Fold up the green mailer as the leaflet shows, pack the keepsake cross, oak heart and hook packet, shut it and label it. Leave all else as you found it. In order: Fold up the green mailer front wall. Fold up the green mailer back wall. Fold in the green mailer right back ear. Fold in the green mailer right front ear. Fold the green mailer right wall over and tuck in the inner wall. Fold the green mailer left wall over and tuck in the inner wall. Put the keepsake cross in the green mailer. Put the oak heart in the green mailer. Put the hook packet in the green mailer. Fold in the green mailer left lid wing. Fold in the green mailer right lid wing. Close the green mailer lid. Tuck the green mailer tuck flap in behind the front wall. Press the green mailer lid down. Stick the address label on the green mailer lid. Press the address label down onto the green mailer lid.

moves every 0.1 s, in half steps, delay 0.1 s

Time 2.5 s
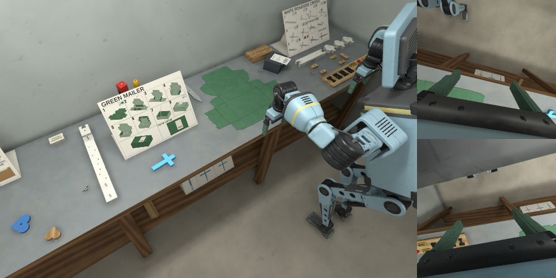C551 R679708506500600500419500441110e730665563 L568718449499600501419500441110e603668380

hold
R512504530503500501500
R530508576503500503500
R545510607506500504500
R550512614506500504500e596534545
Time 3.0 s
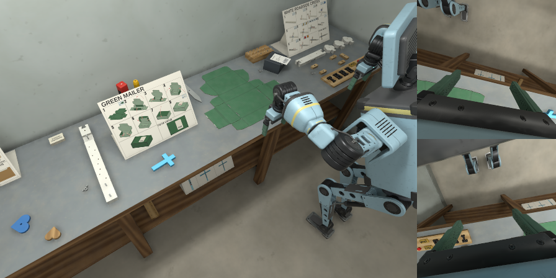C551 R683709517499600502419500441110e736668567 L568718449500600501419500441110e603668380

R547512611508500504500e597532536
R547512611508500504500e595540531
R547512613508500504500e594540523
R548512615506500504500e592542515
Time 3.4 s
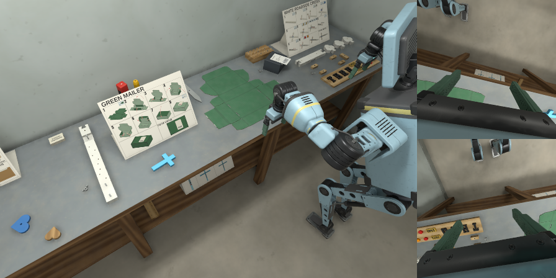C551 R693712541495600506419500441110e757676576 L568718449500600501419500441110e603668380

R547510613508502504500e585536507
R547510611508502504500
R535508583
R517504537
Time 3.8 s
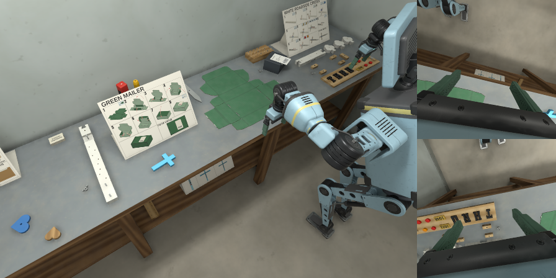C551 R703715565492599510419500441110e776685578 L568718449500600501419500441110e603668380

hold
hold
R497500499
hold
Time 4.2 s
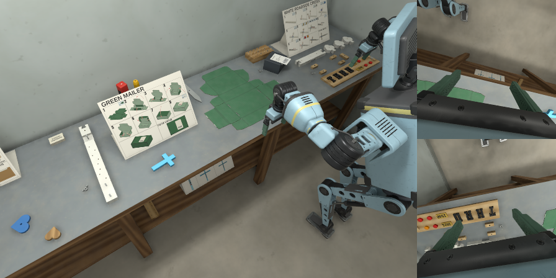C551 R704715567492599511419500441110e779686578 L568718449500600501419500441110e603668380

hold
R500500500 B501502500
B502505500
B503509500
B504513499
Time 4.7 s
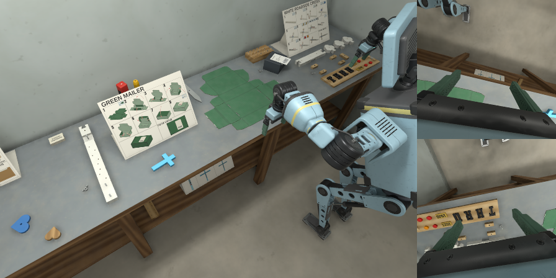C551 R703715567492599511419500441110e778686578 L568718449499600501419500441110e602667380

B505516499
B507519499
B508522499
B509525499
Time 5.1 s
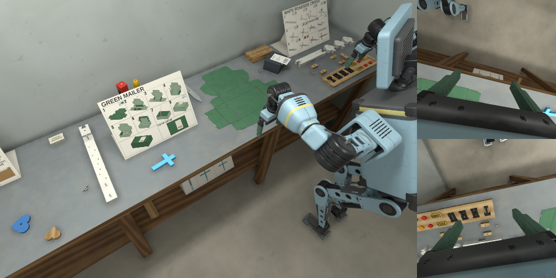C551 R697715565492599511419500442110e771686576 L561718447499600501419500441110e596667378

B509528499
B510530499
B511532499
B512534499
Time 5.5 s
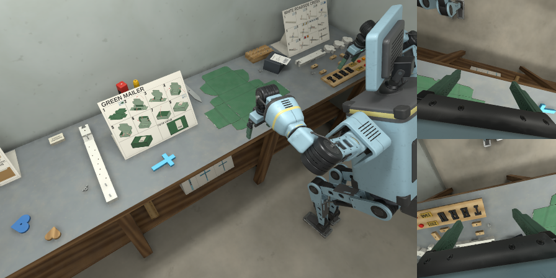C551 R685715561492599511419500442110e760686572 L549718444499600501419500441110e583667374

B513536499
B513537498
B513537498
B513538499
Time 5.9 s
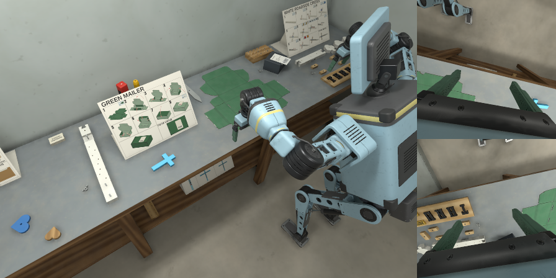C551 R669715557492599511418500442110e744686567 L533718440500600501419500442110e567667370

B513539499
B513539498
B514539498
B514538499
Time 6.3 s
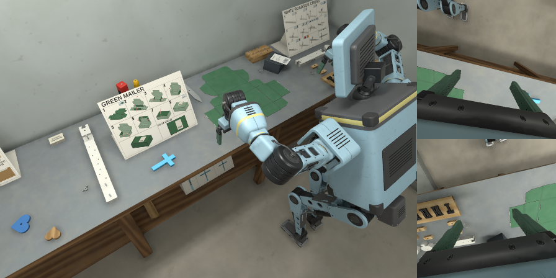C551 R653715552492599511418500442110e728686562 L516718436500600501418500442110e550667366

B513536499
B512535498
B511534498
B511532499
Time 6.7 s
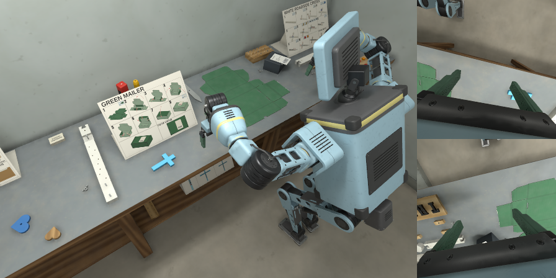C551 R637715547492599511418500443110e712686557 L499718432500600501418500443110e533667362

B510530499
B509527499
B509525499
B508522499
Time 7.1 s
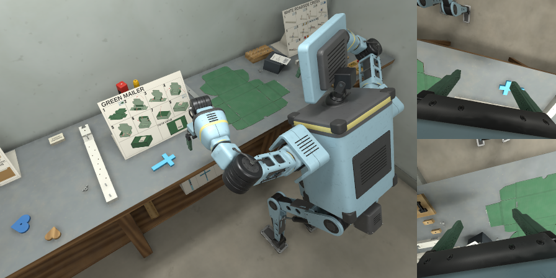C551 R624715544492599511418500443110e699686553 L486718428500600501418500443110e520667358

B506518499
B505515500
B504512500
B503509500
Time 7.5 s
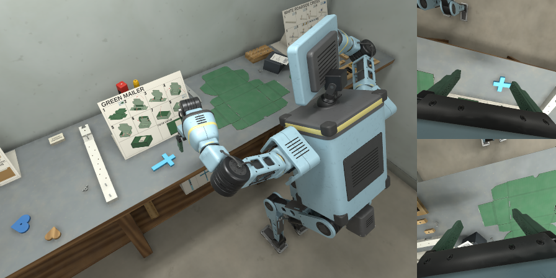C551 R616715541492599511418500443110e691686550 L478718426500600501418500443110e511667356

B502505500
hold
hold
hold
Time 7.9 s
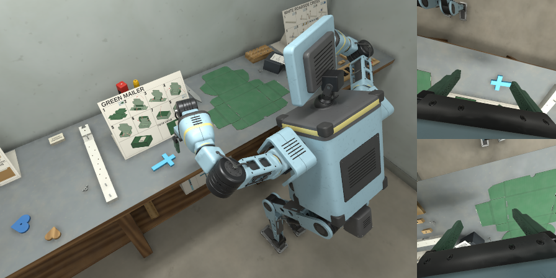C551 R613715540492599511418500443110e688686550 L475718426500600501418500443110e508668355

hold
hold
hold
L501500502
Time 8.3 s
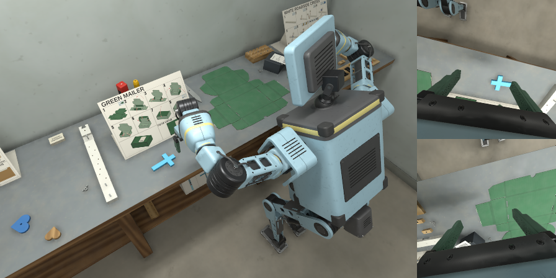C551 R613715541492599511418500443110e688686550 L475718426500600501418500443110e508667355

L498502505503500501500
L494506508505502502500
L491508511508502504500
L489510517510504505500e499506496
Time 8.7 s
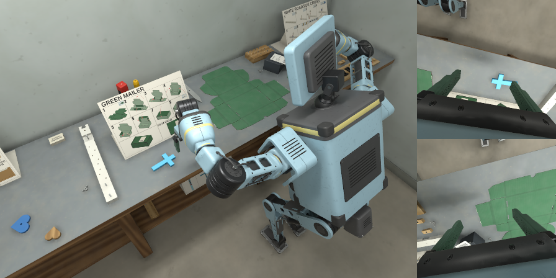C551 R613715541492599511418500443110e688686550 L474719427498600504417501444110e508668355

L487512524513504508500
L486512528514504510500
L485512530516506509500e494516496
L483512536520508510500e494516496
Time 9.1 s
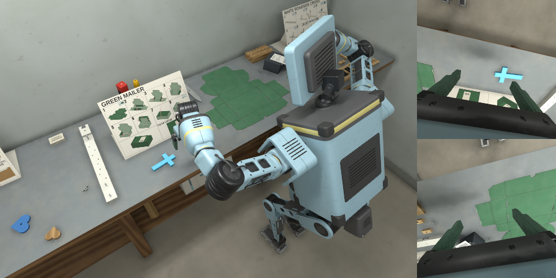C551 R613715541492599511418500443110e688686550 L471721432492599513416501446110e507671355

L483512542523508511500e494520494
L484510546524510515500e494520494
L483508550527510516500e492524494
L485504556529512516500e490526495
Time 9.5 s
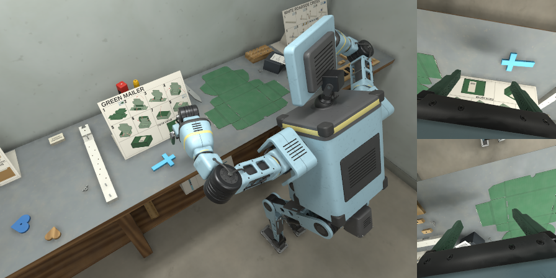C551 R613715541492599511418500443110e688686550 L468724441484594530412501453110e506674354

L487502560531514517500e490528495
L490496565534516518500e490530495
L496490567536516517500e490530497
L503484569538518519500e490532497
